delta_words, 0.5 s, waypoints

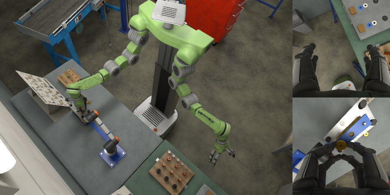R -424 1317 679, 0 100 0, -9 0 100, 21, tips 18 -18 146, 18 19 146, -18 6 142, -18 -6 142. L 523 1244 298, 23 87 -44, -92 5 -38, 126, tips 18 74 147, 18 -74 147, -18 -74 147, -18 74 147. Base. Camera 1505, 3 86 51, 100 -4 0

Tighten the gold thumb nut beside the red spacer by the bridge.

R left 8 near 16 cw 63 close 14t500513495i500481492m500494497r500506497 L right 1i500500500m500500500 B500500500
